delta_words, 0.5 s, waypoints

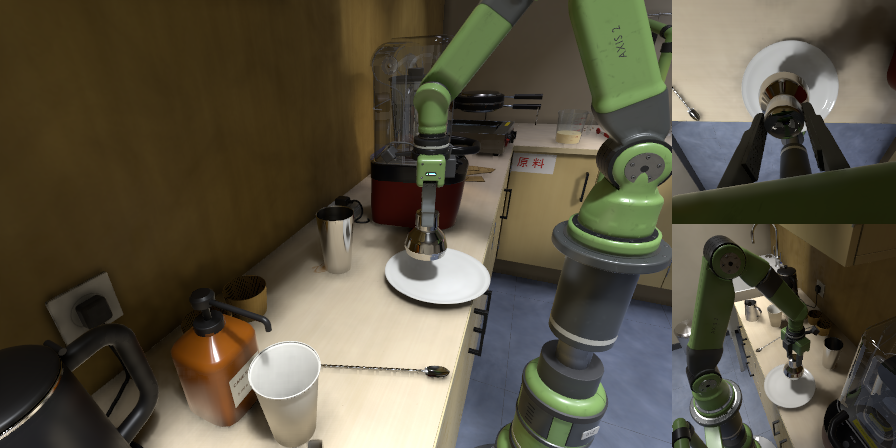R 165 314 651, 0 100 0, 20 0 98, 45. Camera 462, -3 43 90, 100 6 0

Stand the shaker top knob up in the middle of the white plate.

R right 25 down 40 away 2 ccw 1 close 15
